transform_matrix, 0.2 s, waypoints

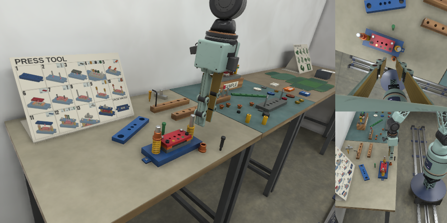R 595 -28 991, 1 1 -100, -25 -97 -1, 39. Base. Camera 491 623 1292, 31 -85 -42, -92 -38 10
matrix: 0.967 -0.253 0.011 0.595 -0.253 -0.968 0.007 -0.028 0.009 -0.009 -1.000 0.991; gripper: 0.039
base: 0.000 0.000 0.000

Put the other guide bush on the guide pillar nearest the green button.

matrix: 0.909 -0.417 0.003 0.582 -0.417 -0.909 0.003 -0.041 0.002 -0.004 -1.000 0.942
